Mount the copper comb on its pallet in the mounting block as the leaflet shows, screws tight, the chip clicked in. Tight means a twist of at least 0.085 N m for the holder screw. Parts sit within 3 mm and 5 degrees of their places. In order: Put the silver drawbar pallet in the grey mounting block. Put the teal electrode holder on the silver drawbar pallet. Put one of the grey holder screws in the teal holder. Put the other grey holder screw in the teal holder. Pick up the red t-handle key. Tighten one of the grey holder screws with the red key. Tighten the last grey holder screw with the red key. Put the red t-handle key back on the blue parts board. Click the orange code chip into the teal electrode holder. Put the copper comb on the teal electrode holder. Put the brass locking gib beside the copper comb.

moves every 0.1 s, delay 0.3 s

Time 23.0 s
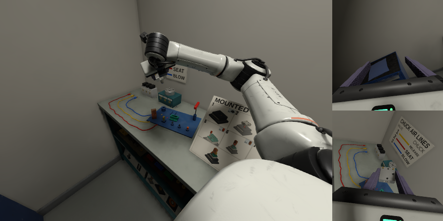C534 R493545397497554584591467524054e568528339 L355510207421527555561534571128e403559135 E458534

L501500500 B500500433
B500500429
B500500426
B500500423
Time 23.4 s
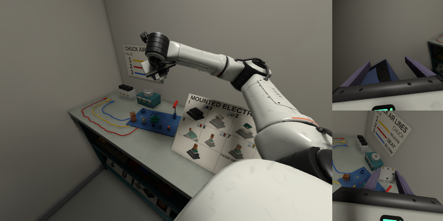C534 R494545397497554584591467525054e568528339 L355510207421527555561534571128e403559135 E458534

R501498499 B500500421
B500500420
B500500420
B500500419
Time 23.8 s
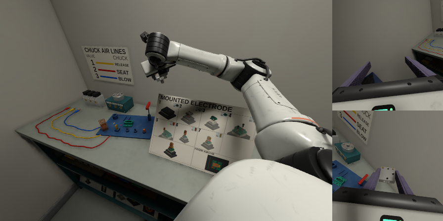C534 R494545397497554584591467525054e568528339 L355510207421527555561534571128e403559135 E458534

B500500420
B500500422
B500500424
B500500427
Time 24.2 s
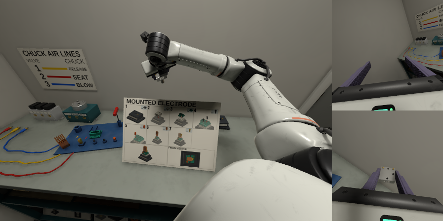C534 R494545397497554584591467525054e565528340 L355510207421527555561534571128e406559132 E458534

B500500430
B500500434
B500500439
R499499499 B500500445
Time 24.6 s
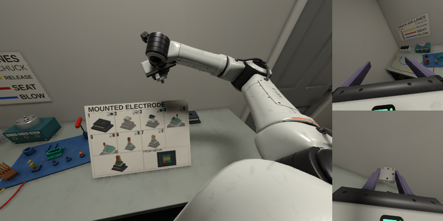C534 R494545397497554584591467525054e568528339 L355510207421527555561534571128e403559135 E458534

B500500451
B500500457
L500500498 B500500463
R499498499 B500500470
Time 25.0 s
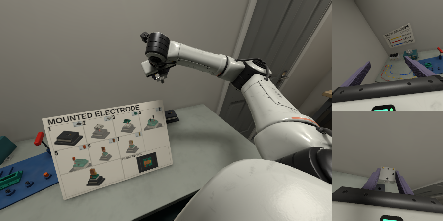C534 R494545397497554584591467525054e568528339 L355510207421527555561534571128e403559135 E458534

B500500477
B500500484
R499498499 L500500498 B500500492
hold
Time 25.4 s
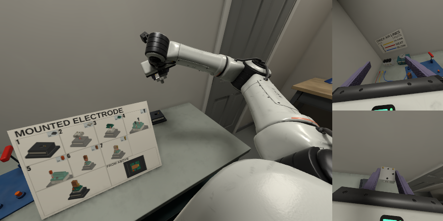C534 R493545397497554584591467525054e568528339 L355510207421527555561534571128e403559135 E458534

hold
hold
hold
R496510501499498502500
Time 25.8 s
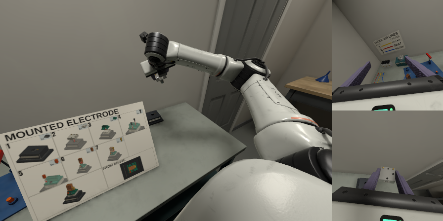C534 R493545397497554584591467525054e568528339 L355510206421527555561534571128e403559136 E458534

R491524504498496505500
R488536507498495507500
R485544508497494509500
R483548508496492510500
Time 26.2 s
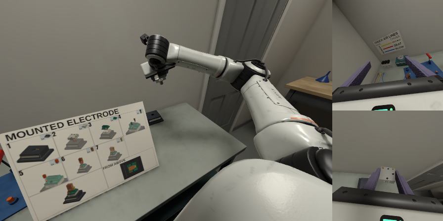C534 R491551398492555583592471528054e569531339 L355510206421526555561534571128e403559136 E458534

R482549509496492511500
R483549509497493511500e510515497
R484548508497493510500
R488547506497494507500
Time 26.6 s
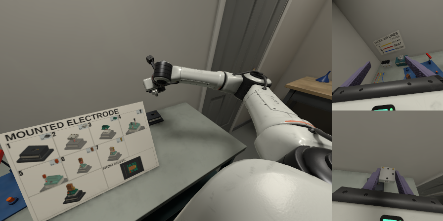C534 R484572402475558578591487539054e574540338 L355510206421526556562534571128e403559136 E458534

R492545503498496505500
R496536500
R499525499
R499511499
